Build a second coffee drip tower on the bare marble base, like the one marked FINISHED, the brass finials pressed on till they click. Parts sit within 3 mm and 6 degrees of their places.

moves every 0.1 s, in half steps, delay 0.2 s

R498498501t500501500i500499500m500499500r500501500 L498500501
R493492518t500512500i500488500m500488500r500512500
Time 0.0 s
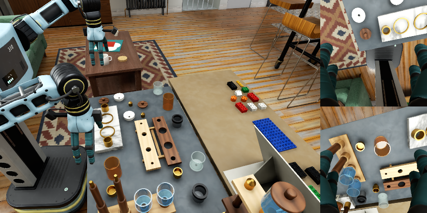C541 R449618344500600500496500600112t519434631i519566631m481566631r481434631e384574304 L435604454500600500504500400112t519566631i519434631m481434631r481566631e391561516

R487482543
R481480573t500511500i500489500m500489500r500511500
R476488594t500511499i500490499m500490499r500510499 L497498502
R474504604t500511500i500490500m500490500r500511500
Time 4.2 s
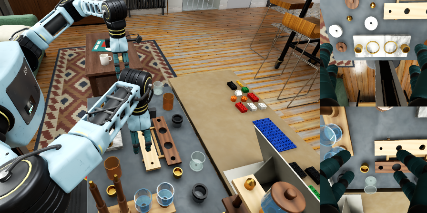C541 R486624351500600500475500597064t519460631i519540632m481540632r481460632e451572282 L462604429500600500525500403112t519566631i519434631m481434631r481566631e407561481

R471506502500510500500 L495490524t500489500i500511500m500511500r500489500
R444516503500522500500 L497482548t500488500i500512500m500512500r500488500
R421534503500532500500 L496482574t500489500i500511500m500511500r500489500
R410550504500538500500 L493492586t500489499i500511499m500511499r500489499
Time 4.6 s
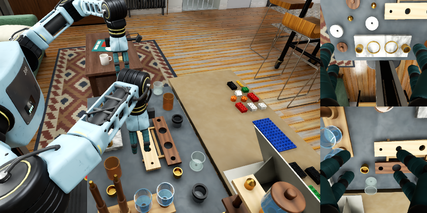C541 R480626351500600500483500599064t519460631i519540632m481540632r481460632e451572281 L462602434500600500525500403096t519556631i519443632m481443632r481557631e405561482

R411566503500540500500 L495508579t500489500i500511500m500511500r500489500
R417578503500540500500e495518486 L496520561t500489500i500511500m500511500r500489500
R426586502501540502500 L498518534t500496500i500506500m500506500r500494500
R436590502501538502500 Lt500486499i500522498m500522498r500478498
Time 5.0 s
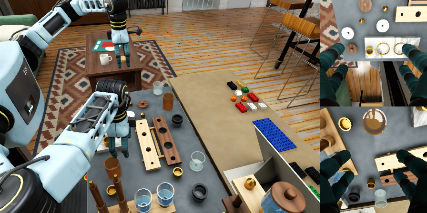C541 R466638352501600500507500600064t519460631i519540632m481540632r481460632e449575277 L461603446500600499525499403072t519543631i519455631m481455631r481545631e400565488

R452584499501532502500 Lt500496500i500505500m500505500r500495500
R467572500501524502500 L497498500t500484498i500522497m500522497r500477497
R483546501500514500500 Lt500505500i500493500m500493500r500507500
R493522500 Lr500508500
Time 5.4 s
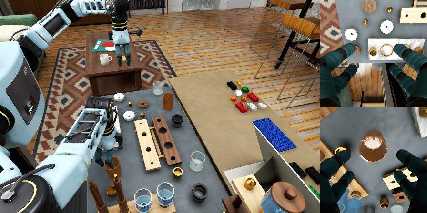C541 R458651352500600500524500597064t519460631i519540632m481540632r481460632e450580277 L461604447500600500525500403051t519534631i519467631m481467631r481532631e399565489

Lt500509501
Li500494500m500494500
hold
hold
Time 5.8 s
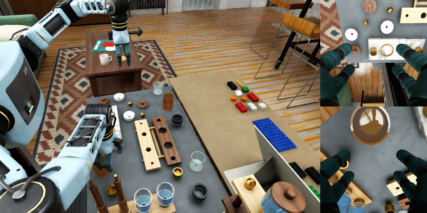C541 R457654352500600500527500596064t519460631i519540632m481540632r481460632e450581278 L461604447500600500525500403064t519540631i519460631m481460631r481540631e399565489

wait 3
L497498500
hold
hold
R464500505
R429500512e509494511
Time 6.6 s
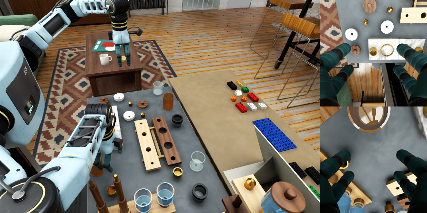C541 R457654352500600500527500596064t519460631i519540632m481540632r481460632e450581278 L461604447500600500525500403064t519540631i519460631m481460631r481540631e399565489

R402500517501500502500e513492520
R403500522
R432500517 L497500500
R466500508
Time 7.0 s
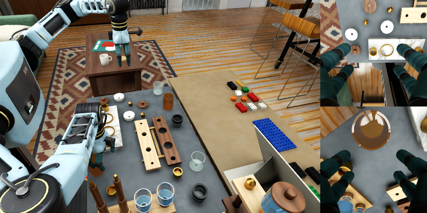C541 R446654354500600500527500596064t519460631i519540632m481540632r481460632e452580281 L461604447500600500525500403064t519540631i519460631m481460631r481540631e399565489

hold
hold
hold
hold
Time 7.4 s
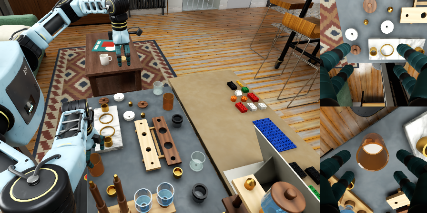C541 R440654356500600500527500596064t519460631i519540632m481540632r481460632e453580283 L461604447500600500525500403064t519540631i519460631m481460631r481540631e399565489

hold
R497514500
R496528498499500498500
R495538496
R495540496t500505500i500496500m500496500r500504500
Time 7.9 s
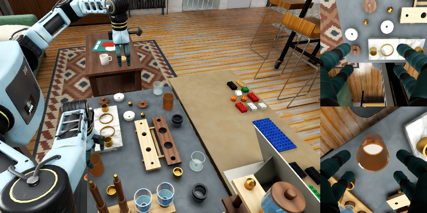C541 R439656355499600500527500596064t519460631i519540632m481540632r481460632e454581283 L461604447500600500525500403064t519540631i519460631m481460631r481540631e399565489

R495536496502500499500t500508500i500488499m500488499r500511499
R496528498t500504500i500496500m500496500r500503500
R497516500t500510499i500486498m500486498r500514498
Rt500499500i500503500m500503500r500497500
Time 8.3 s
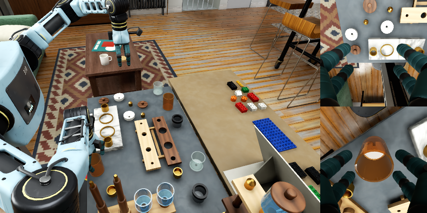C541 R439662355500600500527500596052t519466631i519533631m481533631r481467631e454585284 L461604447500600500525500403064t519540631i519460631m481460631r481540631e399565489

R500502500
Rt500501500i500499500m500499500r500502500
R499500498t500512498i500484497m500484497r500516497
Rt500523494i500467490m500467490r500533490
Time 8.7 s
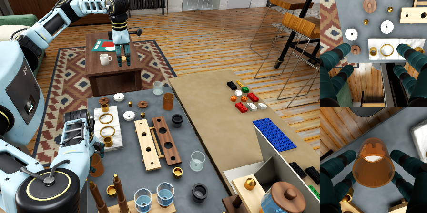C541 R439663355500600500527500596052t519466631i519534631m481534631r481466631e455585284 L461604447500600500525500403064t519540631i519460631m481460631r481540631e399565489

Rt500503499i500495499m500495499r500505499
Rt500512497i500480495m500481495r500520495
Rt500519494i500469489m500470489r500531489
Rt500517495i500473491m500473491r500527491
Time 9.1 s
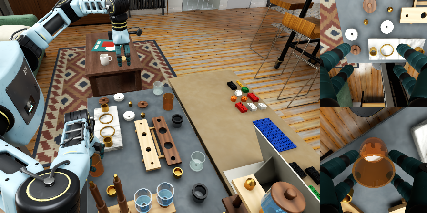C541 R439664355500600500527500596042t519471630i519529631m481529631r481471631e454585284 L461604447500600500525500403064t519540631i519460631m481460631r481540631e399565489

Rt499514497i500477493m500478493r500523493
Rt499511498i500481495m500481495r500519495
Rt499509499i500484496m500484496r500516496
R498492501t499508499i500486497m500487497r500514497
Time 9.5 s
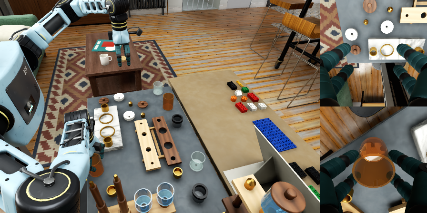C541 R439663355500600500527500596041t519472630i519528631m481528631r481471631e454585284 L461604447500600500525500403064t519540631i519460631m481460631r481540631e399565489

R499462506t499508499i500487497m500488497r500513497
R499428516t500507498i500488497m500489497r500512497
R500408540t500507499i500489498m500489498e511450534
R501406570t500506499m500490498r500511498
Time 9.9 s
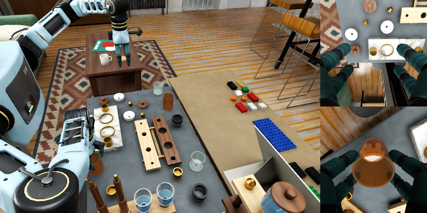C541 R439656357500600500527500596042t519471631i519529631m481529631r481471631e454583284 L461604447500600500525500403064t519540631i519460631m481460631r481540631e399565489

R504420598m500489498r500512498
R505440618
R503464629502500499500
R504486633e522490634
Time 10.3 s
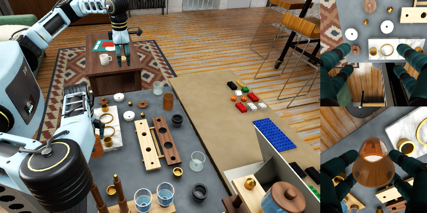C541 R440644371500600500527500596042t519471631i519529631m481529631r481471631e459575299 L461604447500600500525500403064t519540631i519460631m481460631r481540631e399565489

R503512632e513504631
R504536623e506518619
R504554593i500489498m500490498r500511497
R504562560
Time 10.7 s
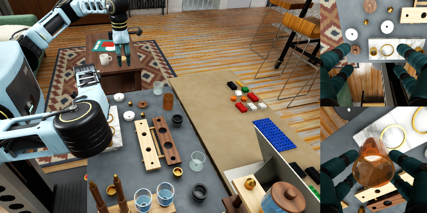C541 R441646396500600499527501596042t519471631i519529631m481529631r481471631e462575322 L461604448500600500525500403064t519540631i519460631m481460631r481540631e399565489

R501546527
R499524508
R500508500
hold
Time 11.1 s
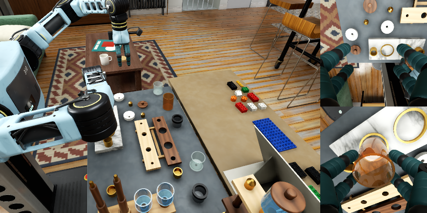C541 R441653402501600500527500596042t519471631i519529631m481529631r481471631e462579330 L461604448500600500525500403064t519540631i519460631m481460631r481540631e399565489

R499500498502500499500
hold
hold
hold
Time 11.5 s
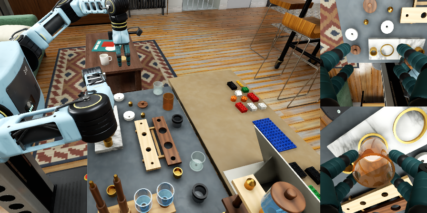C541 R441653402501600501527499596042t519471631i519529631m481529631r481471631e462579330 L461604448500600500525500403064t519540631i519460631m481460631r481540631e399565489

hold
hold
R500498497
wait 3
R498500497
R498502497500500503500
R499506496
R500510497i501488498m501489498r501512498
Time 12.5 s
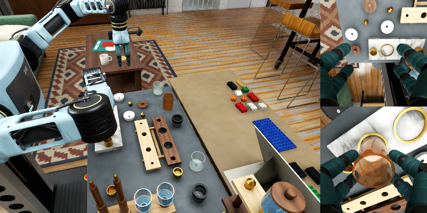C541 R441653401501600501527499596042t519471631i519529631m481529631r481471631e462580330 L461604448500600500525500403064t519540631i519460631m481460631r481540631e399565489

R499512498501500502500
R499512498
R499512498i501489497m501490498r501512497
R499512498t499506499i501489497m501490498r501511498
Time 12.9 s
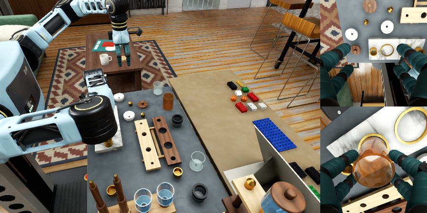C541 R441655401500600501527500596042t519471631i519529631m481529631r481471631e462581330 L461604448500600500525500403064t519540631i519460631m481460631r481540631e399565489

R499508498
hold
hold
R498500497t500505499i501492498m501492498r501509498
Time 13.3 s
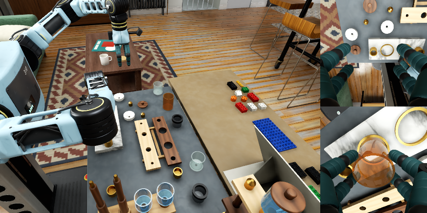C541 R441657401499600501527499596042t519471631i519529631m481529631r481471631e463582330 L461604448500600500525500403064t519540631i519460631m481460631r481540631e399565489

Rt500502500i500497500m500497500r500503500
Rt500499500i500501500m500501500r500499500
Rt500497500i500503500m500503500r500497500
Rt500495500i500505500m500505500r500495500
Rt500493500i500506500m500507500r500493500
Rt500495500i500505500m500505500r500495500
